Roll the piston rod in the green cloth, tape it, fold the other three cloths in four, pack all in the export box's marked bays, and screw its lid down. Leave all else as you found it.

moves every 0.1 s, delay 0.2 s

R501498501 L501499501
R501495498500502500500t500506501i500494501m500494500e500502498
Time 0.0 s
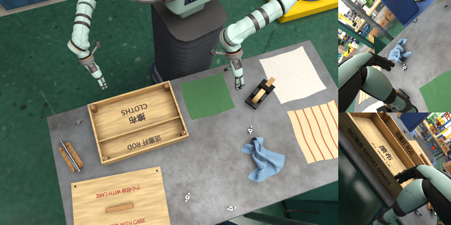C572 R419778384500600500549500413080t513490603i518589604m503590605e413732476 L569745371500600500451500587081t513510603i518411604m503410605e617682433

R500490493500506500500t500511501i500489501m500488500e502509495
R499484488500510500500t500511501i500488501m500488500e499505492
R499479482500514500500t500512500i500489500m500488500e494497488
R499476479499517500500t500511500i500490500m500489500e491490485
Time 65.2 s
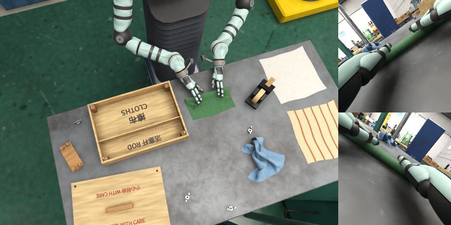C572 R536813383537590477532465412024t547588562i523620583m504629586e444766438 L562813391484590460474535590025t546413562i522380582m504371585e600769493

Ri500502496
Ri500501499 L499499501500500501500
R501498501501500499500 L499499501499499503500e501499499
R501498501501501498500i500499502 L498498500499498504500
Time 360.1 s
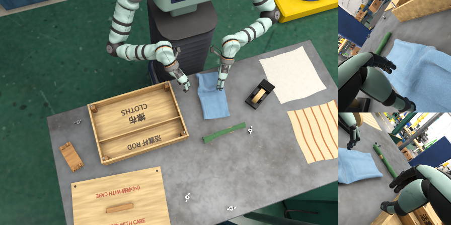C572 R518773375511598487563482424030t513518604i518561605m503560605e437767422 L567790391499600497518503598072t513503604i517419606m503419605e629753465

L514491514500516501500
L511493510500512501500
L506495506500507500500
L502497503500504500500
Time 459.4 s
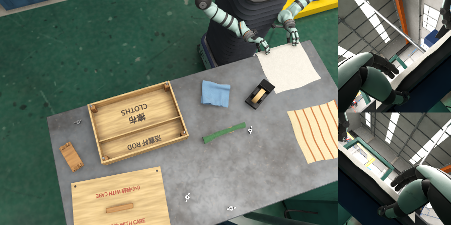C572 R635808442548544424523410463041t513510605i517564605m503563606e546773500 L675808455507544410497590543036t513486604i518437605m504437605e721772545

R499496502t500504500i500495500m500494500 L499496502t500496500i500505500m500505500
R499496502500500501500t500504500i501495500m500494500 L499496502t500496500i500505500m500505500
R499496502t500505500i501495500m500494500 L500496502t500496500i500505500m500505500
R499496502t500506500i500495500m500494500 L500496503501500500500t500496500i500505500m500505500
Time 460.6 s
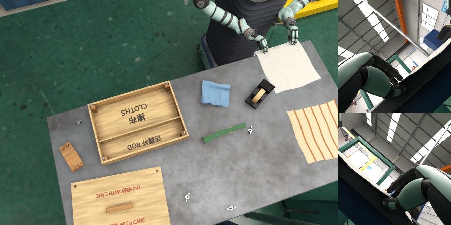C572 R634805443548545425524411461006t513526605i518546606m503544606e544773501 L675805457507545411497589545006t513472605i518454606m504454606e723771546

Rt500506499i500494498m501497498 Lt500495500i500507499m500507499
Rt500507500 Lt500494500
Rt500508499m501497498 L500500500t500493499i500503499m500503498
Rt500505498i499499499m500496498 Lt500492499
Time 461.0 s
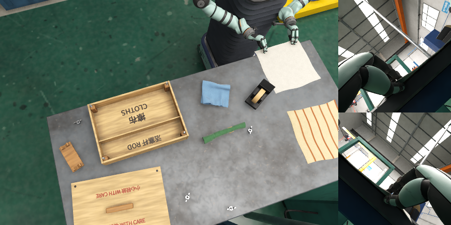C572 R634805444548545425524411462000t513530605i518542605m503544607e544772501 L675805457507545411497589545000t513469605i518457606m503457607e723771546

Rt501512496i498493498m500493497 Li499505498m500505497
Rt501517493i498489496m501490496 Lt501488496i498510497m501507497
Rt502519492i498487495 Lt501482492i498514494m501509496
Rm501490495 Lt502480492i498516494m501510496
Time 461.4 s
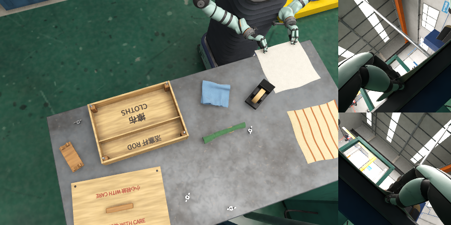C572 R634805444548545425524411462000t512532605i517542606m503544607e544772501 L675805457507545411497589545000t513467606i518456606m503457606e723771546

Lt502481492
Rt502519493
hold
Ri497490495
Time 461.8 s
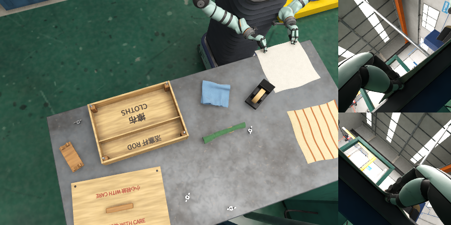C572 R634805444548545425524411462000t513533605i520541605m505544607e544772501 L675805457506545411497590544000t512466605i517457606m502458607e723771546

Rm499489495
R500500500 L502500500501500500500
R500495499503500501500 L502495499504500501500
R500488497507501502500t503520493i496491496 L502489498507500502500
R500482495511501504500m503491496 L502482495511500503500
R500478494514500505500 L503477494514500505500e516489498
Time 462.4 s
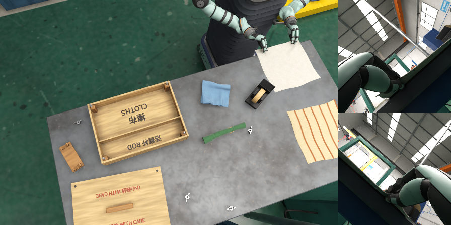C572 R635803443547550427525413457000t512533605i520539604m502540606e542772501 L675803457506550413495587549000t513466605i517457606m503460606e725770547

R501477493515500505500 L503477493515500505500e515489496
R502478492516500505500t502519492i495489495 L503479492516500505500e512491494
R503480491516500505500 L504480491516500505500e511491491
R503481490516499505500 L504481491516500505500e510491488
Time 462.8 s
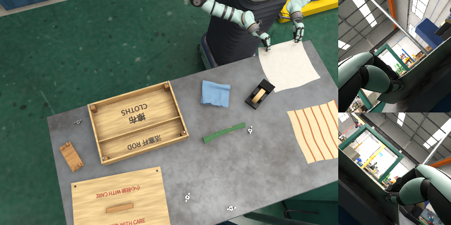C572 R635795440542568440531427439000t513535605i521540605m505540606e539770500 L676795454501568427489573567000t513466605i517457606m503460606e731766545

R503483489516499505500 L504483490516500505500e508491485
R503485490516500505500 L504485489517500505500e507490482
R503486489516500506500 L504485489517500505500e507489479
R503486489517499506500 L504486489516500505500
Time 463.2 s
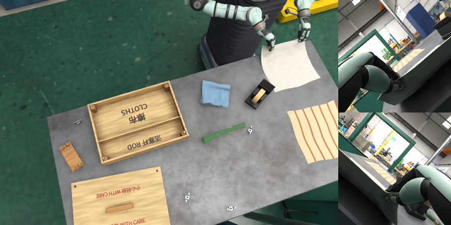C572 R637788436537583458536446424000t513535605i520541605m505540606e540767490 L677789450495584445484553583000t513466605i517457606m503461606e735762539

R503487488517500506500 L504488489516500505500
R503488488516500506500e512488470 L504488488516500505500
R504490488516500505500e512487470 L505489488517500505500
R504491487516500505500 L505491487517500505500
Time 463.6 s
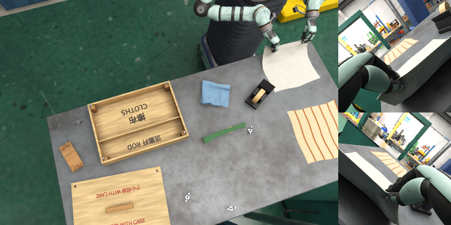C572 R638784431529594481540470413000t513535605i520541605m505541607e545763477 L679784445488594467480530593000t513466605i517457606m503461606e737757529

R504491486517500505500 L505492487516500505500
R503492487516500505500 L504492488515500505500
R502493490512500504500 L503493491512500504500
R501495495507500503500 L502495495508500502500
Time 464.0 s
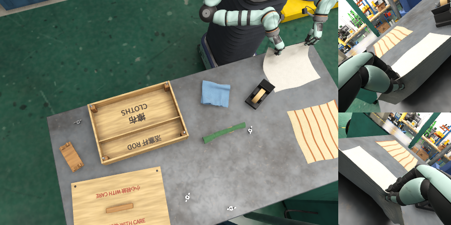C572 R640781426521598504541495409000t513535605i520541605m505541607e551757466 L681781440480598490479505598000t513466605i517457606m503461606e738751519

R500497499503500501500 L501496498
R500497500
hold
hold
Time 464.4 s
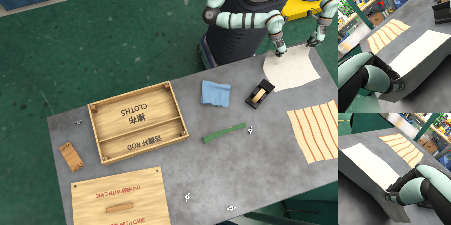C572 R641780425519598511541502409000t513535605i520541605m505541607e553755463 L681780438478598497479498598000t513466605i517457606m503461606e738749515

Rt501515494i496489495
Rt501514495i496490496m499493496
Rt500511496i496492497m499494497 B501500500
Rt500509497i496493497 B509500500
R499499501t502511496i499491496 B523500500
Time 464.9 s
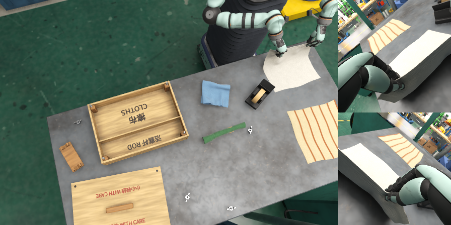C572 R641780425519598511541502409000t512535605i518542605m503540607e553755463 L681780438478598497479498598000t513466605i517457606m503461606e738749515

Rt502513496i499490496m501494497 B536500500
Rt502514494i499489495m501493496 B543500499
Rt502516494i499488495 B541500499
Rt502518493i499487495 B531500500
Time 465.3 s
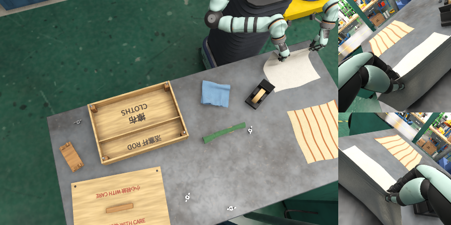C572 R645780412519598510541501409000t512535605i517542605m503540607e558755450 L685780425478598497479498598000t513466605i517457606m503461606e742749502

Rt502519492i498487494 B515500500
R496493511499500500500m502493496
hold
hold
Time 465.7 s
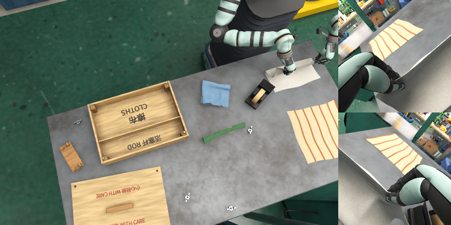C572 R648781402519598511541503409000t512535605i517543606m502540606e560756442 L688781416478598498479498598000t513466605i517457606m503461606e745749494

hold
hold
hold
hold
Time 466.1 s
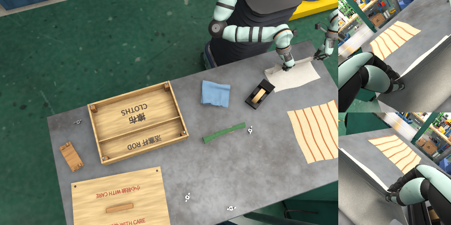C572 R647781403519598511541502409000t512536605i517543606m502540606e560755442 L688781417478598497479498598000t513466605i517457606m503461606e744749494

hold
hold
hold
hold
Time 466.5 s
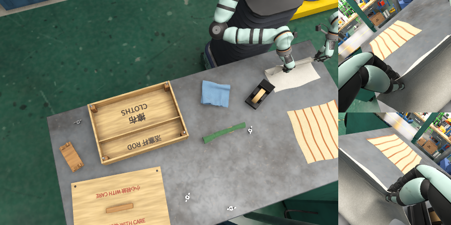C572 R647780404519598511541502409000t512536605i517543606m502540606e560755442 L688780418478598497479498598000t513466605i517457606m503461606e745749494

hold
R500499500 L500499500
hold
hold
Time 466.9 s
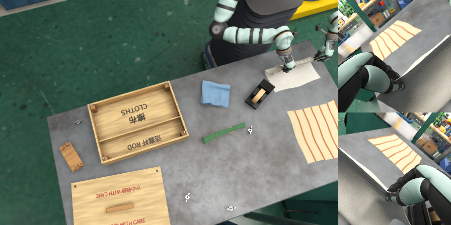C572 R647781403519598511541502409000t512536605i517543606m502540606e560755442 L688781417478598497479498598000t513466605i517457606m503461606e744749494

hold
hold
R501501497503500501500 L501501498503500501500
R502503494507500502500 L502503494507500502500
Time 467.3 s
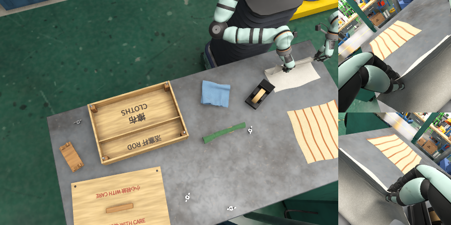C572 R647780404519598511541502409000t512536605i517543606m502540606e560755442 L688780417478598497479498598000t513466605i517457606m503461606e744749494

R503505491511500503500 L504506490511500503500
R503508488513500504500 L505508488514500504500
R503509486514499505500 L505509487515500505500
R504509487515499505500 L505509487514500505500
